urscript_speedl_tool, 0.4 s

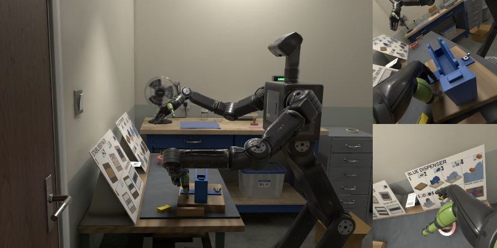R -120 291 1882, -7 59 -80, -95 22 24, 96, tips 15 -12 123, 21 106 124, 4 106 125, -13 107 122, -28 104 102. L 11 490 1293, 20 97 17, -3 17 -98, 19, tips 14 -21 124, 15 -66 124, 7 -44 74, -10 -40 66, -21 -39 60. Base. Camera 556, 0 17 99, 100 -2 0

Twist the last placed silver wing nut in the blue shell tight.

speedl(in_tool([-0.001, 0.000, 0.000, 0.00, 0.00, 0.00]), a=5) # right
rq_move(0) # right
set_thumb([0.000, 0.000, 0.000]) # right
set_index([0.000, 0.000, 0.000]) # right
set_middle([0.000, 0.000, 0.000]) # right
set_ring([0.000, 0.000, 0.000]) # right
set_little([0.000, 0.000, 0.000]) # right
speedl(in_tool([0.016, -0.009, -0.031, -0.06, -0.14, -0.08]), a=5) # left
rq_move(234) # left
set_thumb([0.001, -0.022, 0.000]) # left
set_index([0.002, 0.011, 0.002]) # left
set_middle([0.000, 0.000, 0.000]) # left
set_ring([0.000, 0.000, 0.000]) # left
set_little([0.000, 0.000, 0.000]) # left
set_base([0.000, 0.000, 0.000])
